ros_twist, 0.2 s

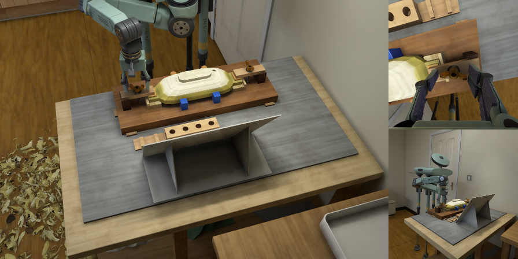R 499 -245 142, 0 0 -100, -24 -97 0, 65. Base. Camera 1520 -328 1120, -60 18 -78, 28 96 1

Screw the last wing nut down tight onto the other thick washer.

twist: {linear: {x: -0.004, y: -0.001, z: -0.002}, angular: {x: 0.00, y: 0.00, z: 2.23}}
gripper: {position: 0.025}
cmd_vel: {linear: {x: 0.000, y: 0.000}, angular: {z: 0.00}}
